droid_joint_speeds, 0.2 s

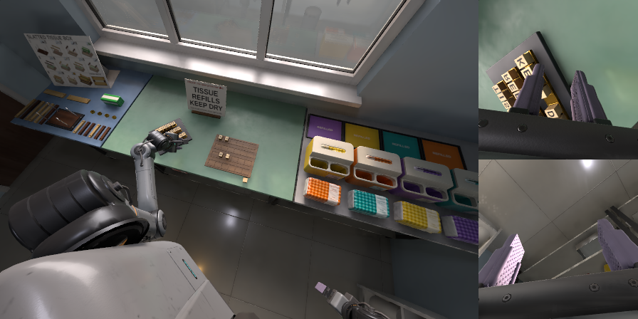R joints 8 71 -40 118 -71 -31 121, 280 -370 887, 0 0 -100, 0 100 0, 94. L joints -11 0 62 104 -52 -64 118, 280 592 873, 36 26 -89, -74 -50 -45, 36. Torso joints 543. Base. Head 45 66. Camera 202 42 1653, 29 29 -91, 71 -71 0

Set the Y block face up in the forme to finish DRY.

[0.00, 0.01, 0.00, 0.00, 0.00, 0.00, 0.00, 0.00, -0.93, -0.33, -1.18, 0.68, 1.54, 0.65, -1.25, 0.62, 0.000, 0.000, 0.000, 0.00, 0.00, 0.00]
